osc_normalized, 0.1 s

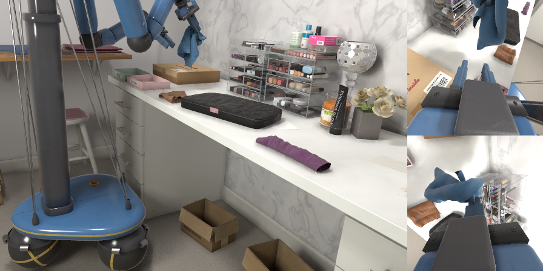R 537 -34 1047, 58 0 -82, 82 0 58, 2. L 485 139 956, 33 -77 -54, -92 -39 0, 35. Base. Camera -353 -1533 1126, 51 80 -32, 85 -52 6

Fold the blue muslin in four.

[-0.024, 0.010, -0.047, -0.001, 0.014, -0.001, 0.93, -0.010, 0.009, -0.016, 0.042, 0.009, 0.023, 0.44, 0.000, 0.000, 0.000]
